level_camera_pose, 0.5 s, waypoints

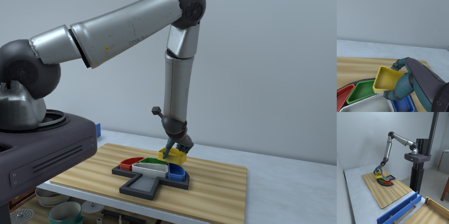R 30 399 894, -30 90 32, 67 -4 74, 67, tips 15 5 124, 24 86 125, 6 87 125, -10 43 56, -22 42 51. Base. Camera 501, 1 25 97, 100 -3 0
R508600474470590532567496574067t500500500i500500500m500500500r500500500l500500500 B500500500

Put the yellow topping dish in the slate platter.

R499599463457590508509496599053t501513500i499493500m500494499
